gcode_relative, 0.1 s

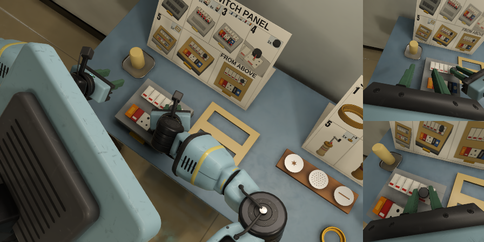R 554 11 79, 56 35 -75, 53 -85 0, 26. L 497 175 194, 66 -3 -75, -3 -100 1, 43. Base. Camera 247 -248 1082, 27 20 -94, 58 -82 -1

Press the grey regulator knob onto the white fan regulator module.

T1 G91 G1 X0.0 Y0.1 Z-2.6 A0.0 B0.0 C0.0 S0.0
